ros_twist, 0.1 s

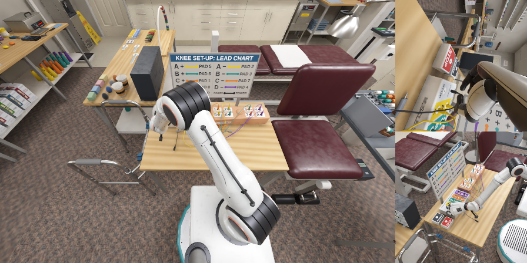R 707 352 115, 68 -47 -56, 55 84 -4, 2, tips 23 49 155, 25 85 157, 9 60 100, -14 56 88, -30 55 80. Base. Head 0 54. Camera 14 159 858, 58 0 -81, 0 -100 0

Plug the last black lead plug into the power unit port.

twist: {linear: {x: -0.100, y: -0.018, z: 0.004}, angular: {x: 0.23, y: 0.63, z: 0.14}}
gripper: {position: 0.002}
thumb: {thumb_x: 0.000, thumb_y: 0.000, thumb_z: 0.000}
index: {index_x: 0.000, index_y: 0.000, index_z: 0.000}
middle: {middle_x: 0.000, middle_y: 0.000, middle_z: 0.000}
ring: {ring_x: 0.000, ring_y: 0.012, ring_z: 0.001}
little: {little_x: 0.006, little_y: 0.001, little_z: 0.012}
cmd_vel: {linear: {x: 0.000, y: 0.000}, angular: {z: 0.00}}
head: {pan: 0.00, tilt: 0.00}
